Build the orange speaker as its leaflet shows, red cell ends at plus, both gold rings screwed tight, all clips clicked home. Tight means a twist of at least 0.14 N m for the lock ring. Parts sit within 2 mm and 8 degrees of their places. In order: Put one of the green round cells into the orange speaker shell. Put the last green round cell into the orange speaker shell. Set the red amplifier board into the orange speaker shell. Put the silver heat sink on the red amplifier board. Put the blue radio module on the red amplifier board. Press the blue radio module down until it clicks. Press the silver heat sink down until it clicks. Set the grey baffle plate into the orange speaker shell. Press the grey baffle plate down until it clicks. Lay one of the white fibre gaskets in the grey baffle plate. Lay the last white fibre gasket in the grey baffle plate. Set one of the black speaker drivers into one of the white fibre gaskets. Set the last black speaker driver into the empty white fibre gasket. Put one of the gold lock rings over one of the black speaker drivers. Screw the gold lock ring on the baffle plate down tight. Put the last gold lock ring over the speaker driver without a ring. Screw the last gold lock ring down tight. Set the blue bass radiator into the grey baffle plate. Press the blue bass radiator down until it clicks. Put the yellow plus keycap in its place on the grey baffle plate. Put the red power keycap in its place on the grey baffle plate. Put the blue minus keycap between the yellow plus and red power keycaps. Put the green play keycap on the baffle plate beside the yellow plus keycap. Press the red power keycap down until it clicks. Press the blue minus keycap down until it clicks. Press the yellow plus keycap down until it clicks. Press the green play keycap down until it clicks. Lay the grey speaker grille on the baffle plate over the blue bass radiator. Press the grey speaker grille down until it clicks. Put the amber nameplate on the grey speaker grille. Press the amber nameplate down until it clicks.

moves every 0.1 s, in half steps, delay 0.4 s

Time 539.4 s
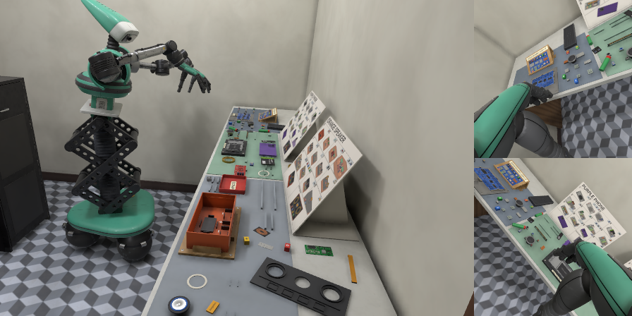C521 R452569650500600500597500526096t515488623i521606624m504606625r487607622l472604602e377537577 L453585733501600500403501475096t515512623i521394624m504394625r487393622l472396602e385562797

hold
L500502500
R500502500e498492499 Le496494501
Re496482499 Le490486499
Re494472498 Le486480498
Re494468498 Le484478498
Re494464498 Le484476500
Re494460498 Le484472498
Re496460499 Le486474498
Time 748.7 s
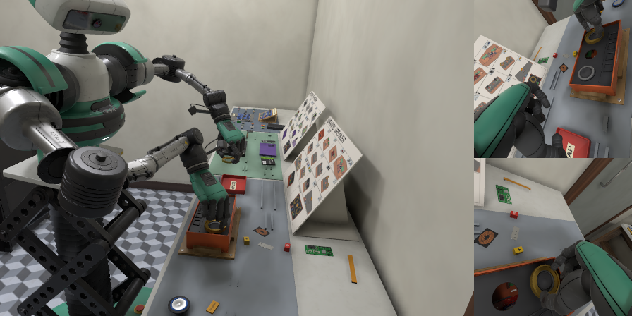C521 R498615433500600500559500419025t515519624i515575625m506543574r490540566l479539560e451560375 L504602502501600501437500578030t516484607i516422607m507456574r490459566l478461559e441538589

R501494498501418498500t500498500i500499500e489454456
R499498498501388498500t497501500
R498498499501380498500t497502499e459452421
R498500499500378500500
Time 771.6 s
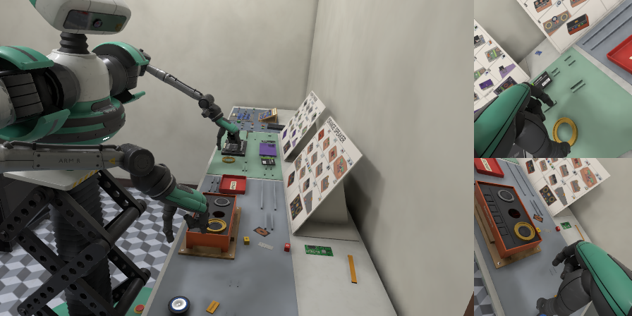C521 R485602400501600501587499549041t515508625i515584626m506543574r490540566l479539560e396535339 L504618578502600500401502514045t515494625i515412625m507456574r490459566l478461559e404533594

hold
hold
L501528498
L501554498499500502500
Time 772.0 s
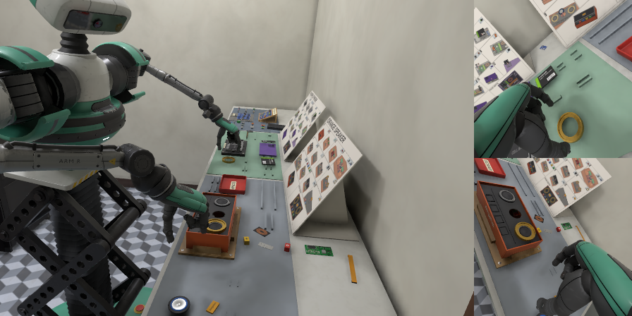C521 R485602400501600501587499550041t515508625i515584626m506543574r490540566l479539560e396535339 L504619582502600501400502509045t515494625i515412625m507456574r490459566l478461559e403533594

L501560498
L502546501
L500524500
hold
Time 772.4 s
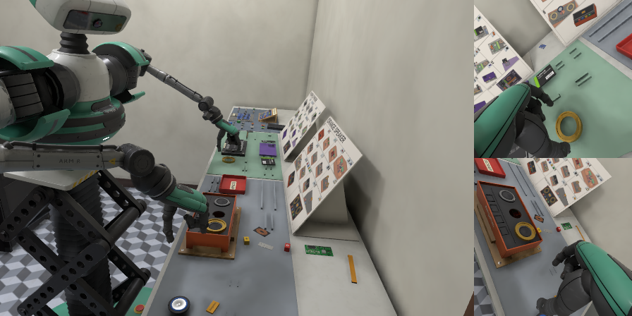C521 R485602400501600500587499550041t515508625i515584626m506543574r490540566l479539560e396535339 L504623582502600501400502509045t515494625i515412625m507456574r490459566l478461559e404534594

L498500499
hold
Lt500498500i500503500
Lt500496500i500506500
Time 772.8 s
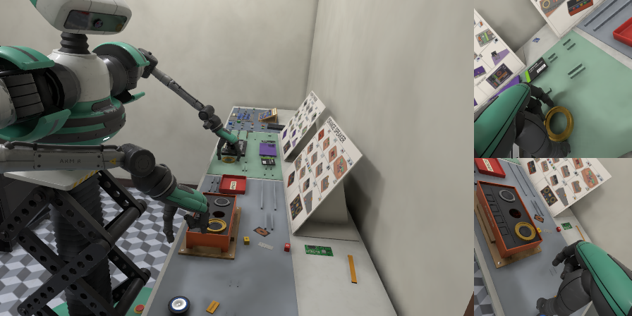C521 R485602400501600500587499550041t515508625i515584626m506543574r490540566l479539560e396535339 L504631582501600500400501509045t515494625i515412625m507456574r490459566l478461559e410535595

hold
Lt500496500i500505500
Lt500496500i500505500
Li500505500
Lt500501500i499500500
